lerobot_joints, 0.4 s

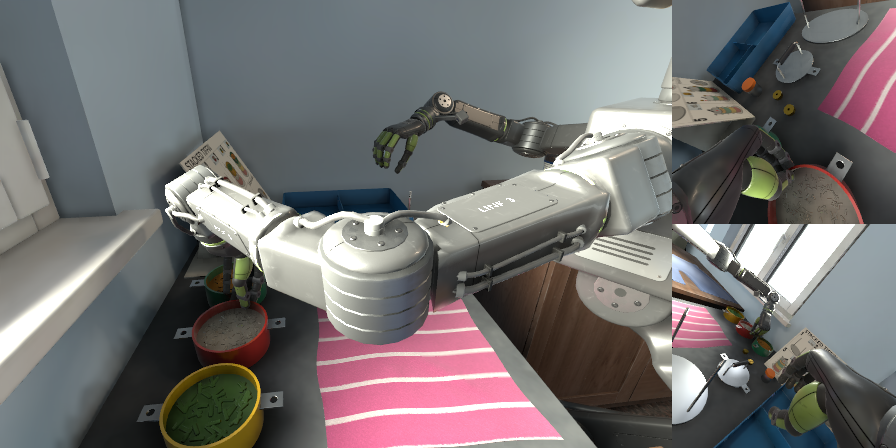R joints 77 27 -63 84 110 -57 -37, 518 39 202, 4 42 -91, 10 90 42, 34, tips 15 22 125, 21 72 125, 4 72 125, -12 72 122, -28 74 109. L joints 61 76 -57 73 102 -81 -62, 437 514 57, -14 19 -97, -55 80 24, 0, tips 15 -41 123, 21 -53 125, 2 -52 125, -12 -48 122, -28 -50 109. Torso joints 284. Base. Camera -31 707 420, 69 -59 -41, -65 -76 -1
{"right_j1.pos": 77.0, "right_j2.pos": 26.9, "right_j3.pos": -63.1, "right_j4.pos": 83.9, "right_j5.pos": 109.8, "right_j6.pos": -56.6, "right_j7.pos": -37.1, "right_grip.pos": 36, "right_thumb_x.pos": 15.0, "right_thumb_y.pos": 22.2, "right_thumb_z.pos": 124.6, "right_index_x.pos": 20.9, "right_index_y.pos": 71.5, "right_index_z.pos": 125.3, "right_middle_x.pos": 4.1, "right_middle_y.pos": 71.7, "right_middle_z.pos": 125.3, "right_ring_x.pos": -12.4, "right_ring_y.pos": 71.9, "right_ring_z.pos": 121.8, "right_little_x.pos": -27.8, "right_little_y.pos": 74.5, "right_little_z.pos": 109.0, "left_j1.pos": 60.8, "left_j2.pos": 75.7, "left_j3.pos": -57.2, "left_j4.pos": 73.1, "left_j5.pos": 102.5, "left_j6.pos": -81.0, "left_j7.pos": -61.5, "left_grip.pos": 0, "left_thumb_x.pos": 15.4, "left_thumb_y.pos": -40.7, "left_thumb_z.pos": 123.3, "left_index_x.pos": 21.4, "left_index_y.pos": -52.8, "left_index_z.pos": 124.6, "left_middle_x.pos": 2.4, "left_middle_y.pos": -51.6, "left_middle_z.pos": 124.6, "left_ring_x.pos": -12.1, "left_ring_y.pos": -48.5, "left_ring_z.pos": 122.1, "left_little_x.pos": -28.0, "left_little_y.pos": -49.9, "left_little_z.pos": 109.4, "t1.pos": 284.3, "forward.pos": 0.0, "left.pos": 0.0, "turn_left.pos": 0.0}

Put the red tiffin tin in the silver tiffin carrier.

{"right_j1.pos": 77.0, "right_j2.pos": 27.0, "right_j3.pos": -63.1, "right_j4.pos": 84.0, "right_j5.pos": 109.8, "right_j6.pos": -56.6, "right_j7.pos": -37.1, "right_grip.pos": 36, "right_thumb_x.pos": 15.2, "right_thumb_y.pos": 22.6, "right_thumb_z.pos": 124.2, "right_index_x.pos": 20.9, "right_index_y.pos": 70.8, "right_index_z.pos": 125.4, "right_middle_x.pos": 4.1, "right_middle_y.pos": 71.0, "right_middle_z.pos": 125.4, "right_ring_x.pos": -12.4, "right_ring_y.pos": 71.8, "right_ring_z.pos": 121.8, "right_little_x.pos": -27.7, "right_little_y.pos": 74.3, "right_little_z.pos": 108.9, "left_j1.pos": 67.4, "left_j2.pos": 77.9, "left_j3.pos": -53.6, "left_j4.pos": 84.5, "left_j5.pos": 98.6, "left_j6.pos": -86.4, "left_j7.pos": -39.6, "left_grip.pos": 0, "left_thumb_x.pos": 20.3, "left_thumb_y.pos": -76.7, "left_thumb_z.pos": 101.7, "left_index_x.pos": 19.0, "left_index_y.pos": -31.8, "left_index_z.pos": 113.7, "left_middle_x.pos": 4.8, "left_middle_y.pos": -40.1, "left_middle_z.pos": 118.5, "left_ring_x.pos": -12.1, "left_ring_y.pos": -48.1, "left_ring_z.pos": 122.0, "left_little_x.pos": -27.8, "left_little_y.pos": -50.7, "left_little_z.pos": 109.4, "t1.pos": 284.5, "forward.pos": 0.1, "left.pos": 0.0, "turn_left.pos": 0.0}
